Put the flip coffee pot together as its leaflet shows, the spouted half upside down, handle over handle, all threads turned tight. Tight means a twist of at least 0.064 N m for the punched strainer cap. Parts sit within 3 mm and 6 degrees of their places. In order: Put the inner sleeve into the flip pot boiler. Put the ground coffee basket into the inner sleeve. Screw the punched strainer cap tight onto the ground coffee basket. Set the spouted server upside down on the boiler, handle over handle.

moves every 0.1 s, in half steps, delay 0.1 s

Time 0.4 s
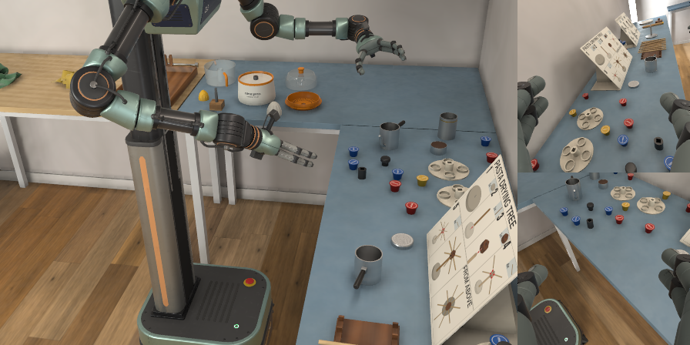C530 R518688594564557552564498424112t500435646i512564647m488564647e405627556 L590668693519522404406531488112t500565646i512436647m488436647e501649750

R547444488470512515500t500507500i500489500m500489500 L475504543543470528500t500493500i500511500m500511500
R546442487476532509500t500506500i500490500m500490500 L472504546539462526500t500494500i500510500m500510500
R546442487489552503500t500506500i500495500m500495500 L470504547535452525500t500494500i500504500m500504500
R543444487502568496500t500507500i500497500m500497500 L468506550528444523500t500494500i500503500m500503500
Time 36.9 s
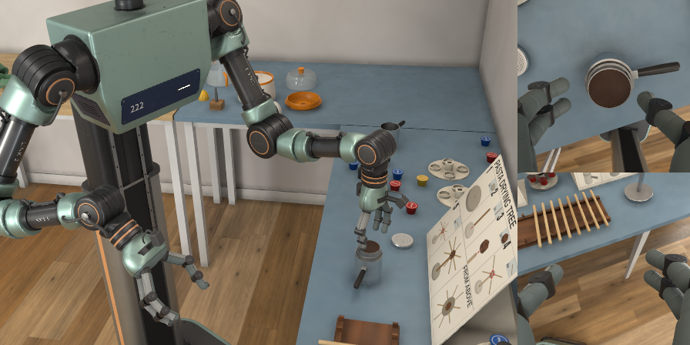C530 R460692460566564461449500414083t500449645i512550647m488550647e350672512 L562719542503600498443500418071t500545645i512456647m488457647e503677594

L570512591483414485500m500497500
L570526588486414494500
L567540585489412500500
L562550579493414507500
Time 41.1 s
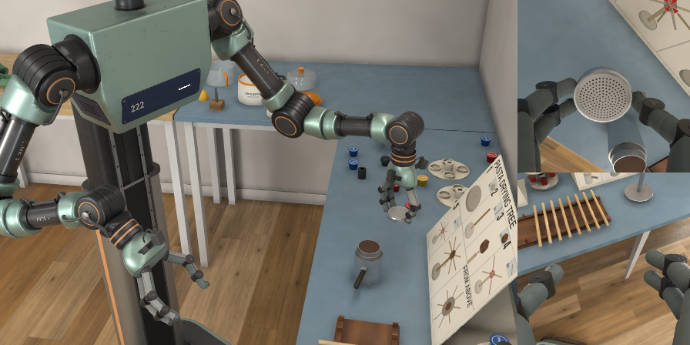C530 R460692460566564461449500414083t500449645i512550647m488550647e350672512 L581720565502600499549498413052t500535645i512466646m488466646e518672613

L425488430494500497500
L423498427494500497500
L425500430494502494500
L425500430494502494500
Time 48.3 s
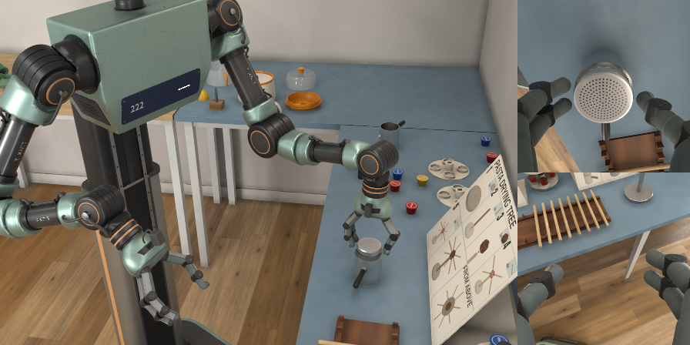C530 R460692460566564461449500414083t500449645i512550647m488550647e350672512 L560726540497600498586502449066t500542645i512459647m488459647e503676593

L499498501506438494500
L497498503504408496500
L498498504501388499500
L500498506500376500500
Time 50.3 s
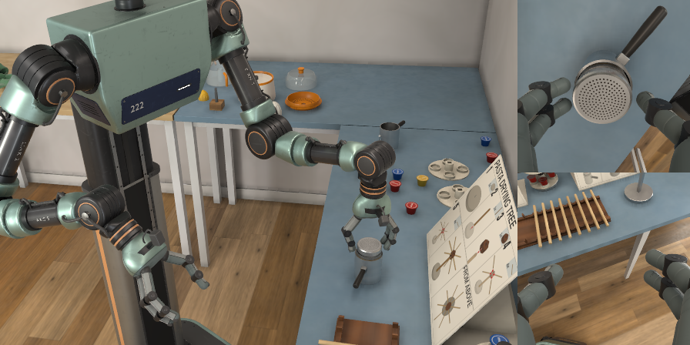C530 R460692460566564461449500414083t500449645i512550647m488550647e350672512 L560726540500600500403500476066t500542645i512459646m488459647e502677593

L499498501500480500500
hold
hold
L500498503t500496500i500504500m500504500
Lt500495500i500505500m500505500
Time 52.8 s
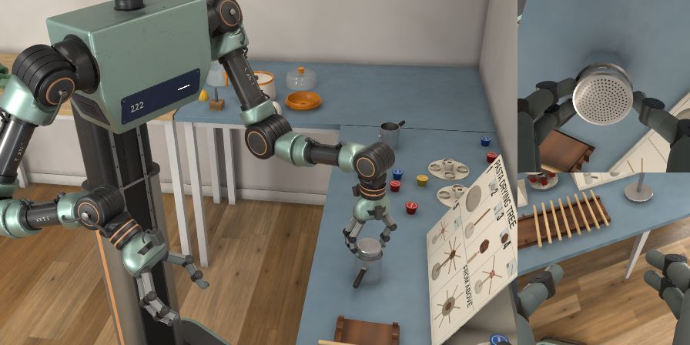C530 R460692460566564461449500414083t500449645i512550647m488550647e350672512 L560727539500600499598500519052t500535645i512466646m488466646e501677593

L499498501500606500500
L500496503500588500500t500488498i500510499m500509499
L501494501500552500500t500496500i500503500m500503500
Lt500501500i500499500m500499500
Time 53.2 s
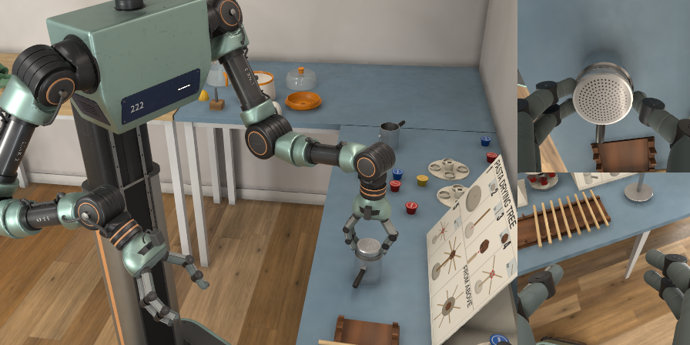C530 R460692460566564461449500414083t500449645i512550647m488550647e350672512 L560726539500600500588500452052t500535645i512466647m488466647e502677593

Lt500502500i500498500m500498500
Lt500503500i500497500m500497500
Lt500504500i500496500m500496500
Lt500505500i500495500m500495500
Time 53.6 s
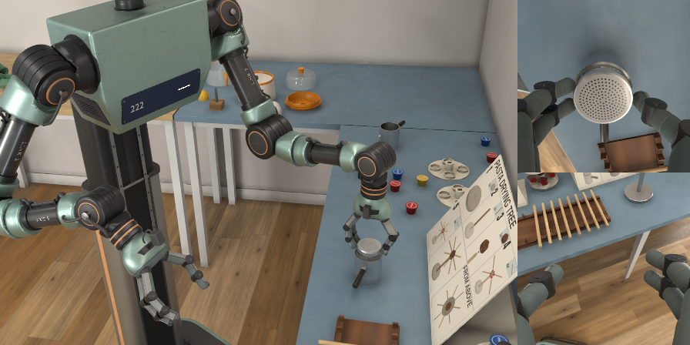C530 R460692460566564461449500414083t500449645i512550647m488550647e350672512 L560726539500600500586500449058t500538645i512463647m488464647e502677593

hold
Lm500497500
hold
L499498501500494500500
L499498501500468500500
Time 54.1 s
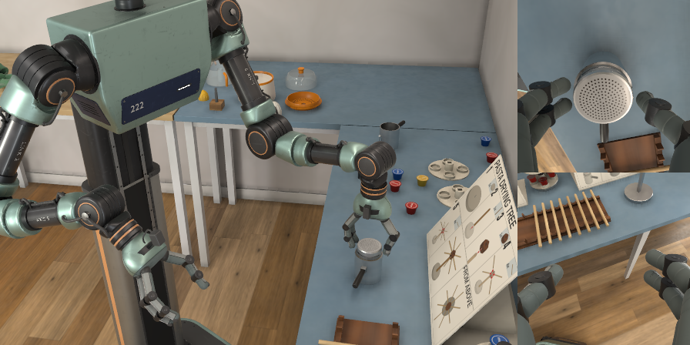C530 R460692460566564461449500414083t500449645i512550647m488550647e350672512 L560726539500600500586500449066t500542645i512459647m488459647e502677593

L499498501500438500500
L498498504500408500500
L498498504500388500500
L498498504500376500500
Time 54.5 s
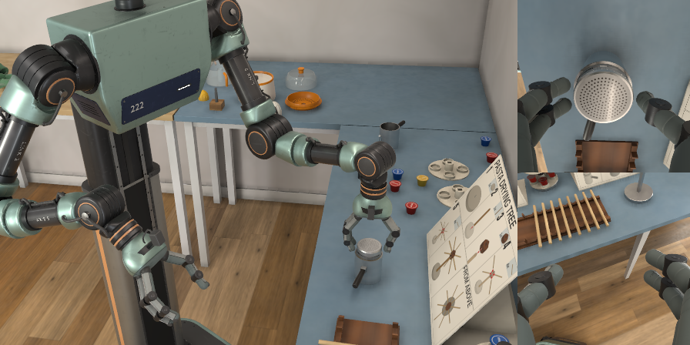C530 R460692460566564461449500414083t500449645i512550647m488550647e350672512 L560726539500600500599500485066t500542645i512459647m488459647e502677593

L500498503500378500500
L500498503500376500500
L499496501500378500500
L499496501500376500500
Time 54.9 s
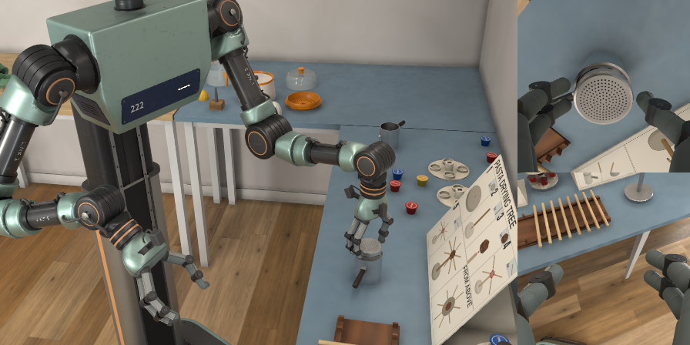C530 R460692460566564461449500414083t500449645i512550647m488550647e350672512 L560726540500600500575500566066t500542645i512459647m488459647e501677593

L499498501500374500500
L499498501500374500500
L499498501500374500500
L499498501500374500500
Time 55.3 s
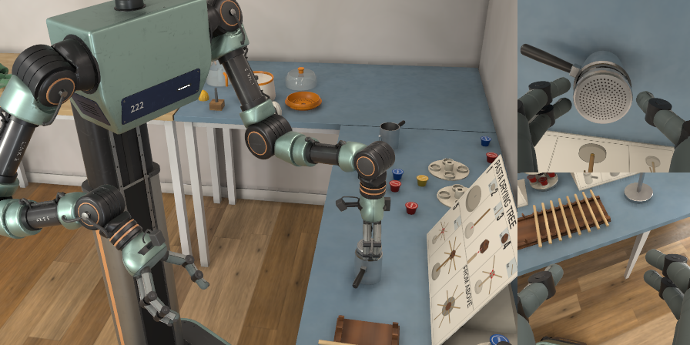C530 R460692460566564461449500414083t500449645i512550647m488550647e350672512 L560726540500600500498500600066t500542645i512459647m488459647e501677593

L499498501500378500500
L499498501500378500500
L499498501500374500500
L497498500500376500500
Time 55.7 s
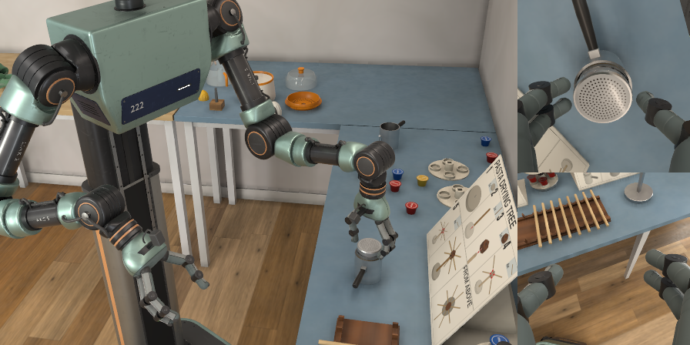C530 R460692460566564461449500414083t500449645i512550647m488550647e350672512 L560726540500600500422500562066t500542645i512459647m488459647e501677593

L497498500500376500500
L499498501500392500500
L499498501500412500500t500496500i500504500m500504500
L500498503499448499500t500488500i500512500m500512500
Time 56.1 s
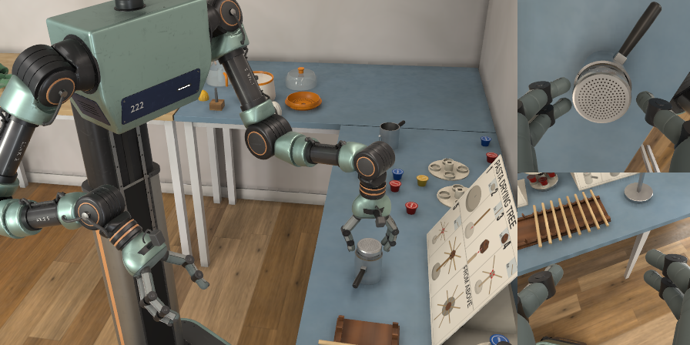C530 R460692460566564461449500414083t500449645i512550647m488550647e350672512 L560726539500600500401500485066t500542645i512459647m488459647e501677592

L499498501499480499500t500488500i500512500m500512500
Lt500488500i500512500m500512500
L499498501t500492498i500506499m500505499
Lt500481495i500513497m500512497
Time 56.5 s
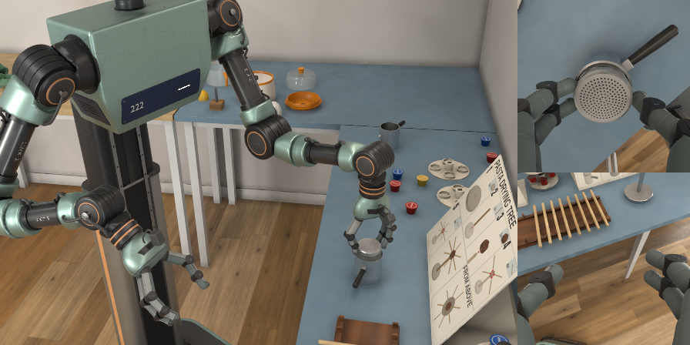C530 R460692460566564461449500414083t500449645i512550647m488550647e350672512 L560726539500600500408500462054t500536646i512465647m488466647e501677593

L500500503500506500500t500473491i500520494m500519494
L500504503500532500500m500519495
L498508504500564500500t500472491i500522494m500522494
L497506503500594500500t500473492m500521495
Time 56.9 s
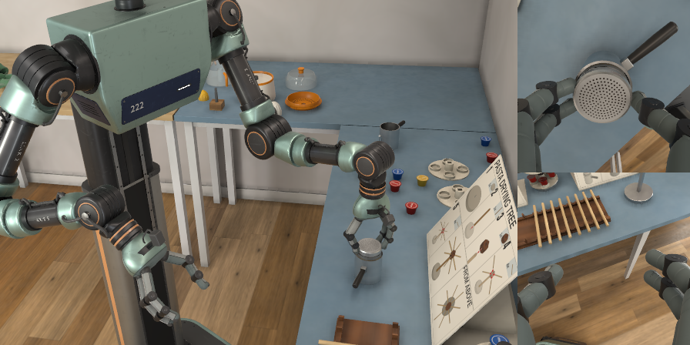C530 R460692460566564461449500414083t500449645i512550647m488550647e350672512 L560726539500600500405500470051t500534645i512466646m488466646e501677593

L498506504500614500500
L498506504501622501500
L498506504501626501500
L498506504501628501500
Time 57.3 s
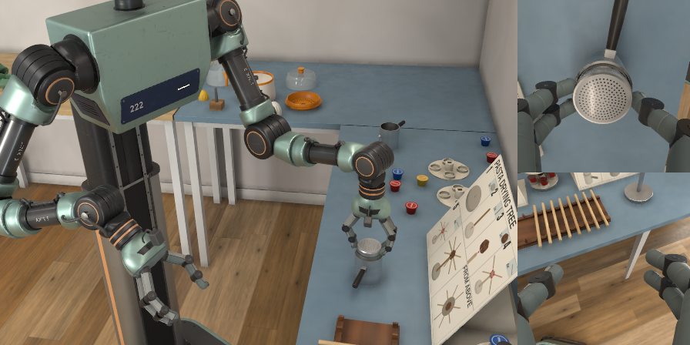C530 R460692460566564461449500414083t500449645i512550647m488550647e350672512 L560726540501600500409501540051t500534645i512466646m488466646e501677593

L498506504500626500500
L498506504500626500500
L500506503501624501500
L500508503501626501500
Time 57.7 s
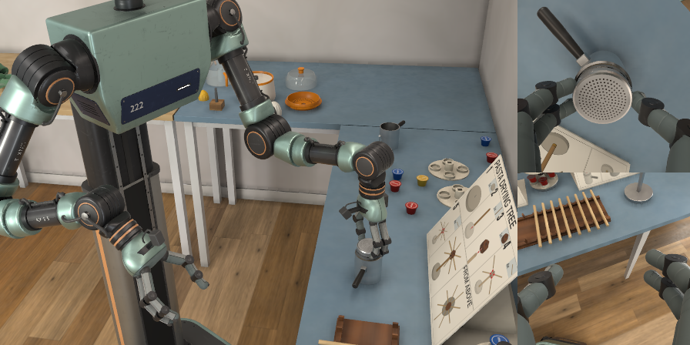C530 R460692460566564461449500414083t500449645i512550647m488550647e350672512 L560726540501600499473501596051t500534645i512466646m488466646e501677593

L497512503501624501500
L496516504500624500500
L496520504501624501500
L497520506501626501500
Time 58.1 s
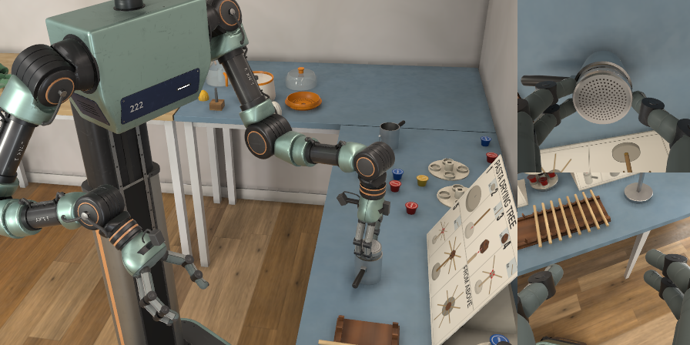C530 R460692460566564461449500414083t500449645i512550647m488550647e350672512 L560727540501600499557500582051t500534645i512466646m488466646e501677593

L496520504503626500500
L496520504503624500500
L494520506501624501500
L496520507501610501500
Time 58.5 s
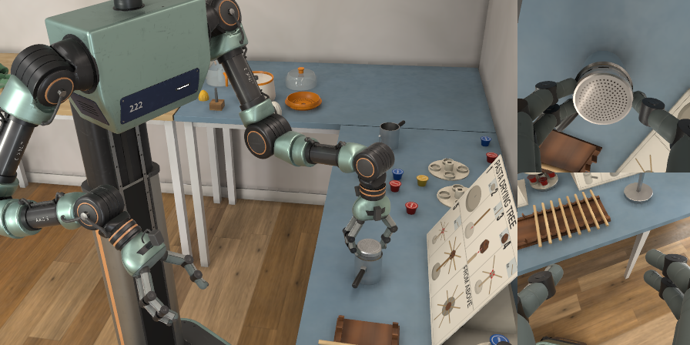C530 R460692460566564461449500414083t500449645i512550647m488550647e350672512 L560727539501600499599499510051t500535645i512466646m488467646e502677593

L497520508501588501500
L497520508503554500500
hold
hold
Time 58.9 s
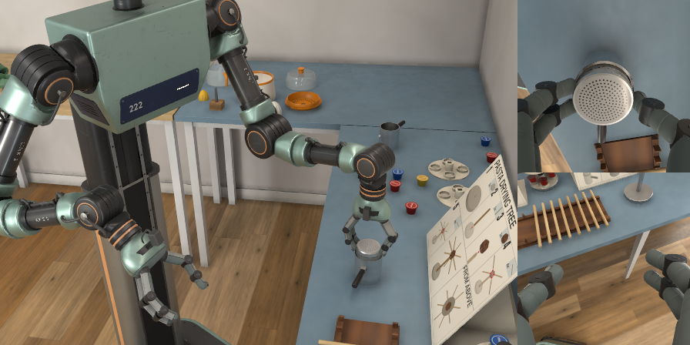C530 R460692460566564461449500414083t500449645i512550647m488550647e350672512 L560727539500600499587500451051t500535645i512466646m488467646e502677592

hold
L500508506
L500500503t500479494i500516497m500516497
L501498501t500493499i500506500m500505500
Lt500501500i500499500m500499500
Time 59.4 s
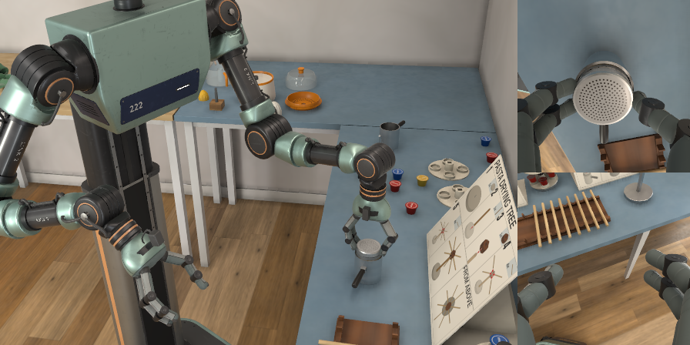C530 R460692460566564461449500414083t500449645i512550647m488550647e350672512 L560727539500600500586500449051t500535645i512466646m488467646e502677592

L498500504499500499500t500502500i500498500m500498500
Lt500503500i500497500m500497500
Lt500503500i500496500m500496500
Lt500508500i500492500m500492500
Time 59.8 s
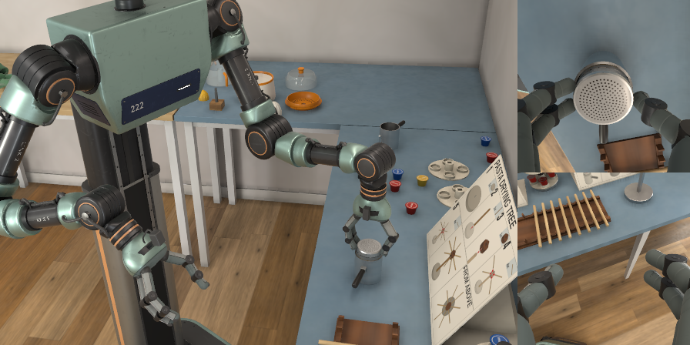C530 R460692460566564461449500414083t500449645i512550647m488550647e350672512 L560727539500600500586500449057t500538645i512464646m488464646e501677592

hold
Lt500505500
hold
hold
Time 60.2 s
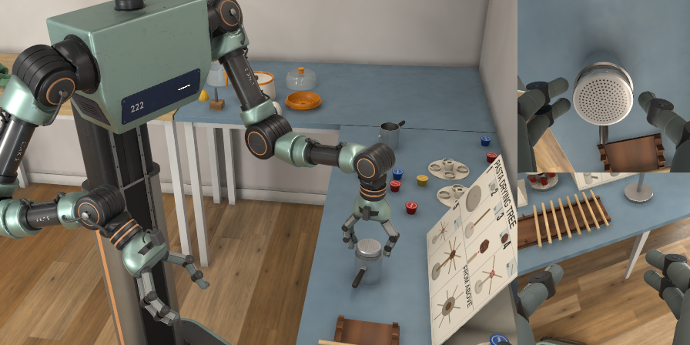C530 R460692460566564461449500414083t500449645i512550647m488550647e350672512 L560727539500600500586500449071t500545645i512456646m488457646e501677592

hold
L497474503497494500500
L494452506493484496500t500504500i500496500m500496500
L487450515482454490500t500506500i500494500m500493500
L477466525473424487500
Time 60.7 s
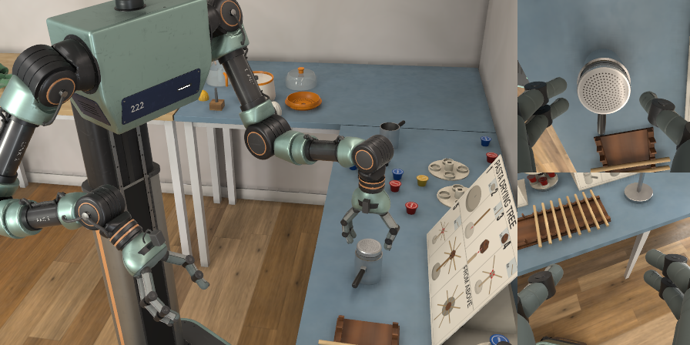C530 R460692460566564461449500414083t500449645i512550647m488550647e350672512 L559721539502600497590496456075t500547645i512454646m488455646e501677593

L471480530465404489500
L468484530462400495500
L468486530460400502500
L468486530459396509500
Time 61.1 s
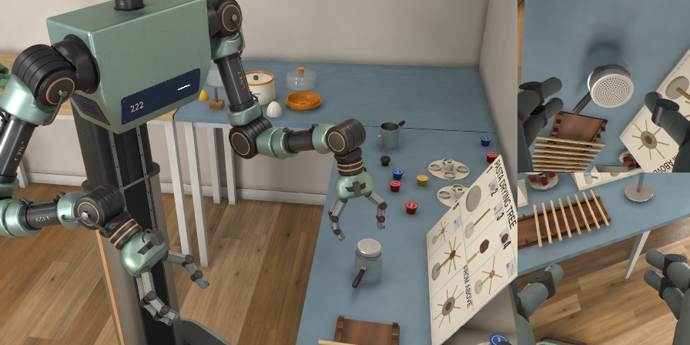C530 R460692460566564461449500414083t500449645i512550647m488550647e350672512 L554716545517596479597488523083t500551645i512451646m488450646e490684607

L469484532456396517500
L471484533453398523500
L478482532453400528500
L487482529452404531500
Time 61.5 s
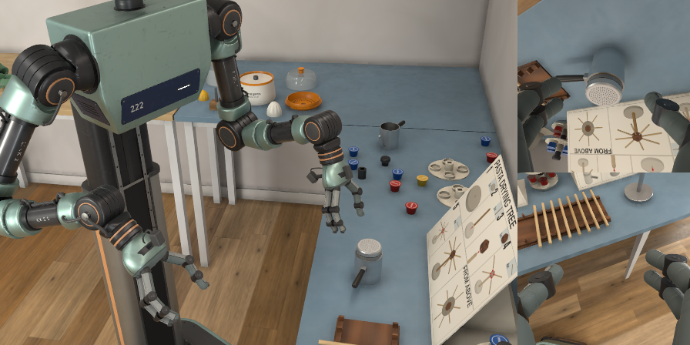C530 R460692460566564461449500414083t500449645i512550647m488550647e350672512 L548713551527590465556515581083t500551645i512450646m488450646e481686623

L496482528452404531500
L505484526451406533500
L515484522451410533500
L524482519452412534500
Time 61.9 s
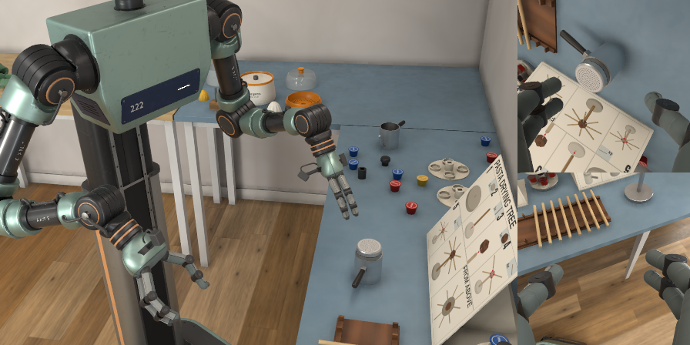C530 R460692460566564461449500414083t500449645i512550647m488550647e350672512 L548710555534583455490550586083t500551645i512450646m488450646e480684638

L538482517454416533500
L549482514454418533500
L561484511451418536500
L566482509448418538500
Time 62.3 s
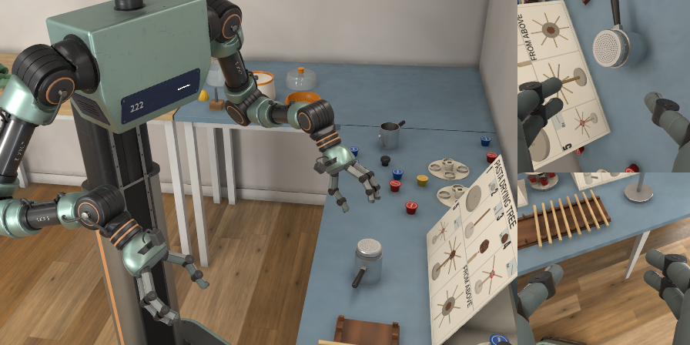C530 R460692460566564461449500414083t500449645i512550647m488550647e350672512 L557706558543577452436563544083t500551645i512450646m488450646e486680649

L568482510445420541500
L568480510442422541500
L568480510439422544500
L565480510437422546500
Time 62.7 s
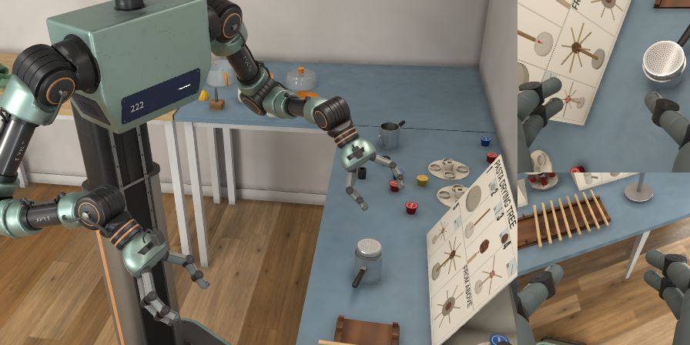C530 R460692460566564461449500414083t500449645i512550647m488550647e350672512 L571702560549570449413545478083t500551645i512450646m488450646e497674654

L559482510441430542500
L549486508447440537500
L530490505467464523500
hold
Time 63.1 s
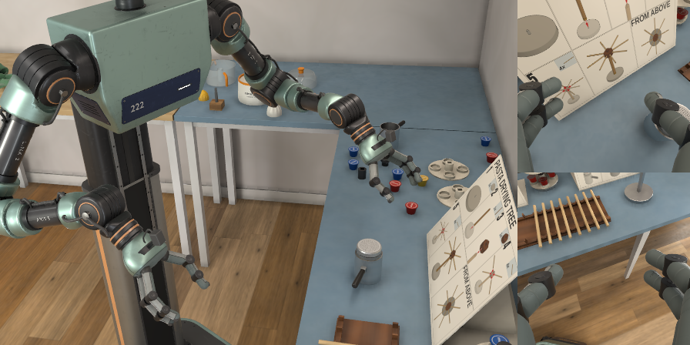C530 R460692460566564461449500414083t500449645i512550647m488550647e350672512 L583700561554565446428503431083t500551645i512450646m488450646e504669657

hold
hold
hold
hold
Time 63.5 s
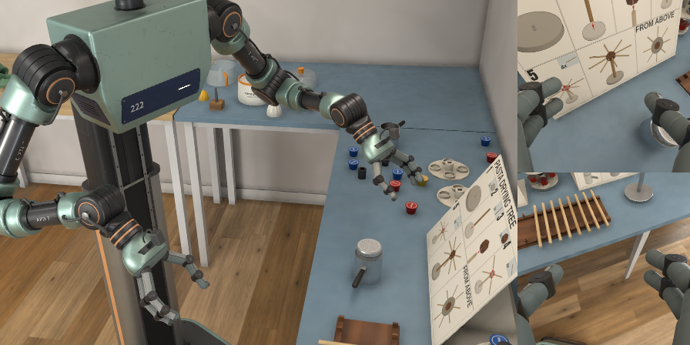C530 R460692460566564461449500414083t500449645i512550647m488550647e350672512 L583699561554564446429500429083t500551645i512450646m488450646e505669657

L497498500
hold
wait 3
B499503507
B498508519
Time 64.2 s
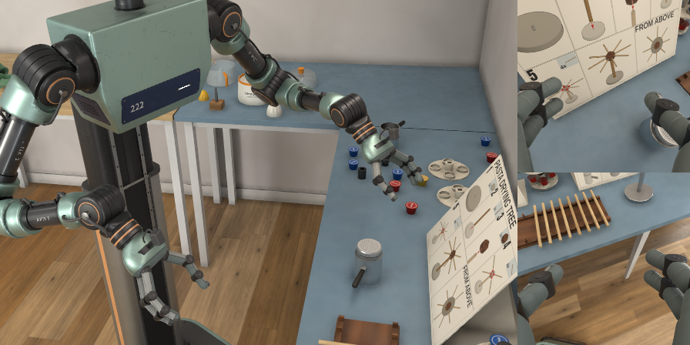C530 R460692460566564461449500414083t500449645i512550647m488550647e350672512 L583699561554564446429500429083t500551645i512450646m488450646e505669657

B496514535
B494519549
B492524561
B491527568
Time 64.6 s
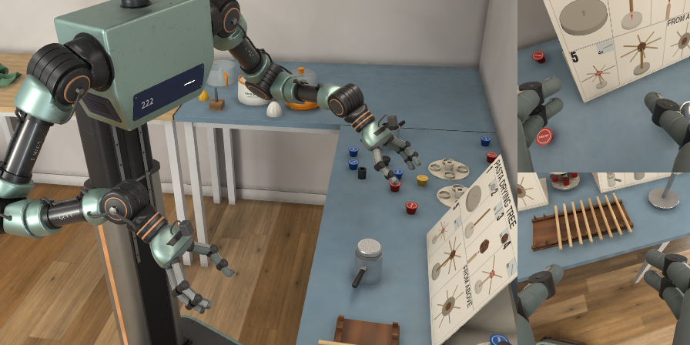C530 R476692471570564468458500409083t500449645i512550647m488550647e359672511 L587699584560564452437500422083t500551645i512450646m488450646e500669669

B490530575
B490530578
B490530577
B490528573
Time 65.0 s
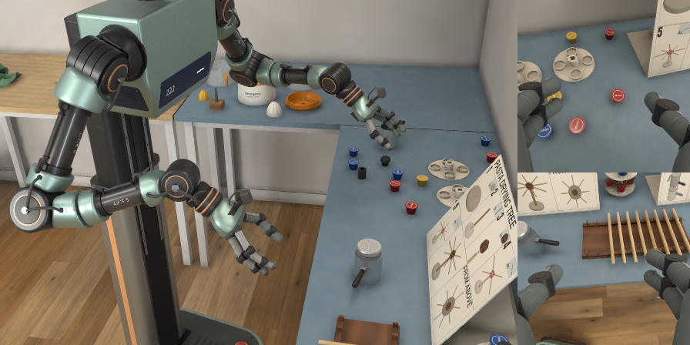C530 R504692498575564484479500402083t500449645i512550647m488550647e380672511 L589699632568564466455500411083t500551645i512450646m488450646e487669695

B491525563
B493521553
B495517543
B497510527
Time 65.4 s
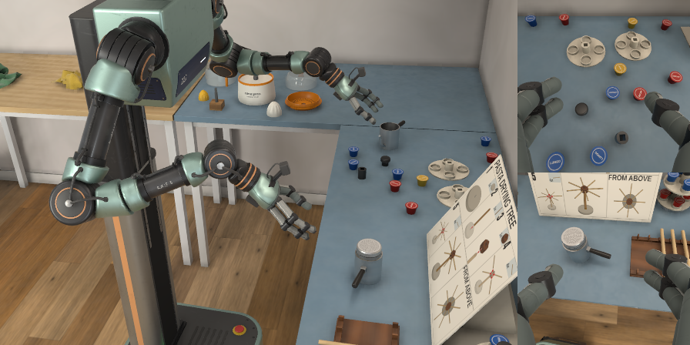C530 R522692524577564497496500400083t500449645i512550647m488550647e399672516 L582699671573564478471500404083t500551645i512450646m488450646e469669716

B499504512
hold
hold
hold
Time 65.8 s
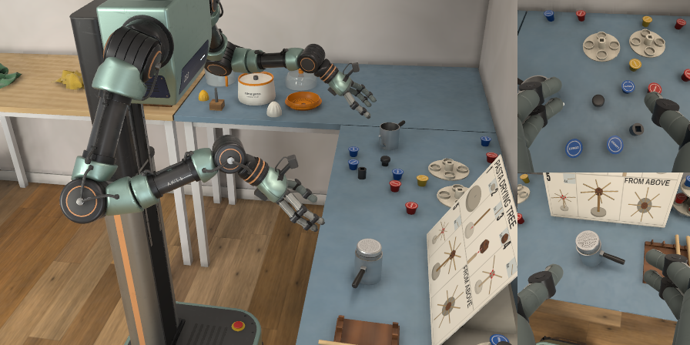C530 R525692529577564499499500400083t500449645i512550647m488550647e404672517 L580699678574564480475500403083t500551645i512450646m488450646e464669721

hold
hold
hold
hold
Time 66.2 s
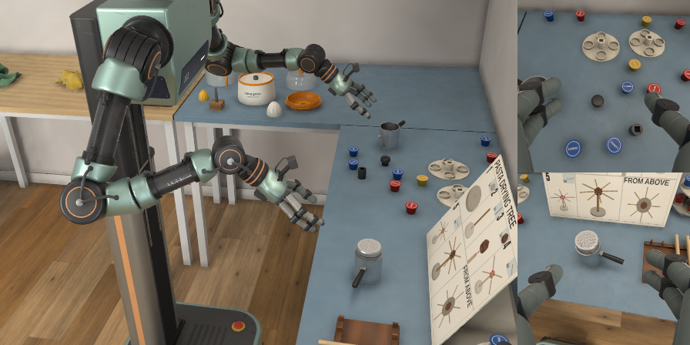C530 R525692529577564499499500400083t500449645i512550647m488550647e403672517 L580699678574564480475500403083t500551645i512450646m488450646e464669721

hold
L507512519500488500500t500503500i500497500m500498500
L516528543500474500500t500504500i500496500m500497500
L524544566500460500500
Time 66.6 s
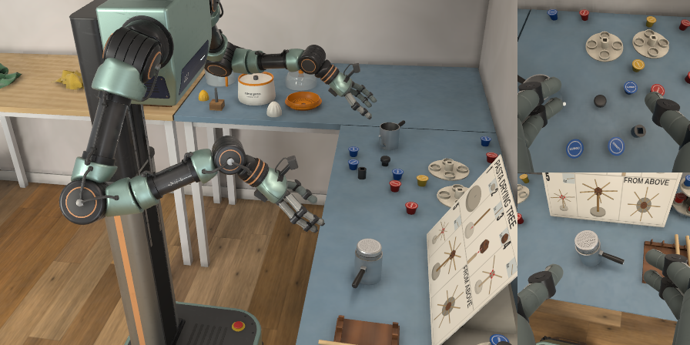C530 R525692528577564499499500400083t500449645i512550647m488550647e404672517 L581701680575564484480500402086t500552645i512449646m488449646e464669720

L529552577500454500500m500498500
L533556582500452500500
L535554577501454499500
L537550562501462499500
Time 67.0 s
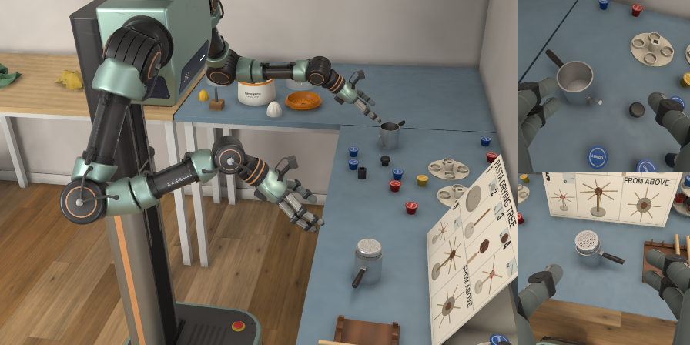C530 R525692529577564499499500400083t500449645i512550647m488550647e404672517 L588712697576565508511499401090t500554645i512447646m488447646e466674713

L538546546501474499500
L537538531500486500500
L532528516
L518514508
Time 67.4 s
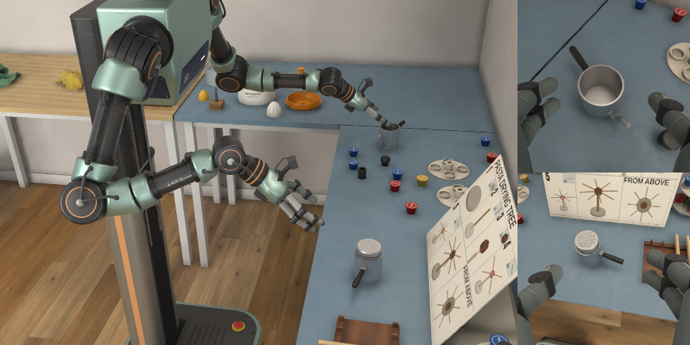C530 R525692528577564499499500400083t500449645i512550647m488550647e403672517 L596721706574565520527500404090t500554645i512447646m488447646e473677705

hold
hold
L497496500
hold
